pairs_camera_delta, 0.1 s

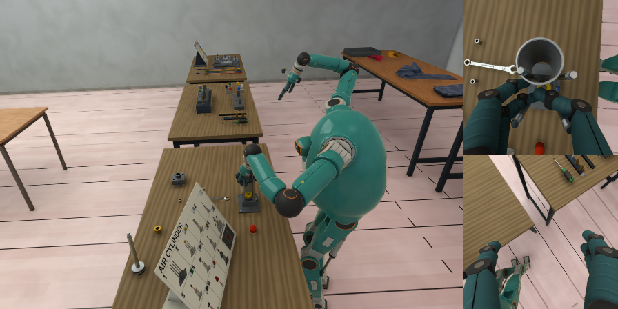R 319 -366 1774, -33 69 65, 48 -46 74, 126, tips 0 -75 146, 12 74 147, -12 74 147. L 73 131 1373, -5 59 80, 100 -2 8, 0, tips 0 -2 135, 12 -24 146, -12 -8 142. Base. Camera 940, -3 -86 -51

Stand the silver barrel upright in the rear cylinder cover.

R: position x=+0 y=+0 z=+0 rotation rx=+0.0 ry=+0.0 rz=+0.0 thumb thumb_x=+0 thumb_y=+0 thumb_z=+0 index index_x=+0 index_y=+0 index_z=+0 middle middle_x=+0 middle_y=+0 middle_z=+0 | L: position x=+4 y=+3 z=+2 rotation rx=+0.7 ry=+2.2 rz=-0.6 thumb thumb_x=+0 thumb_y=+3 thumb_z=+0 index index_x=+0 index_y=-2 index_z=+0 middle middle_x=+0 middle_y=+0 middle_z=+0 | base forward=+0 left=+0 turn_left=+0.0
